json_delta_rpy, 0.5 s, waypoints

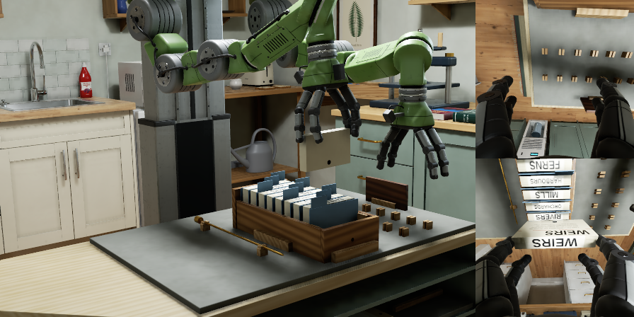R 669 -112 251, 15 1 -99, 0 100 1, 120, tips 18 -68 146, 18 68 146, -18 49 149, -18 -50 150. L 700 105 152, 1 0 -100, -100 -1 -1, 126, tips 18 74 147, 18 -74 146, -18 -74 146, -18 74 146. Base. Camera 1606 -1000 446, -81 56 -19, 58 82 -3

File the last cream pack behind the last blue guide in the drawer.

{"right": {"position": {"x": 74.5, "y": -15.8, "z": -40.0}, "rotation": {"roll": -0.5, "pitch": 0.8, "yaw": 0.2}, "grip": 0.84, "thumb": {"thumb_x": 0.0, "thumb_y": 12.0, "thumb_z": 2.4}, "index": {"index_x": 0.0, "index_y": -19.1, "index_z": 3.2}, "ring": {"ring_x": 0.0, "ring_y": 0.1, "ring_z": 0.0}}, "left": {"position": {"x": -0.4, "y": 0.3, "z": 0.0}, "rotation": {"roll": 0.1, "pitch": 0.1, "yaw": 0.0}, "thumb": {"thumb_x": 0.0, "thumb_y": -0.7, "thumb_z": 0.0}, "index": {"index_x": 0.0, "index_y": 0.1, "index_z": 0.1}, "middle": {"middle_x": 0.0, "middle_y": 0.1, "middle_z": 0.1}, "ring": {"ring_x": 0.0, "ring_y": -0.1, "ring_z": 0.1}}, "base": {"forward": 0.0, "left": -0.3, "turn_left": 0.0}}
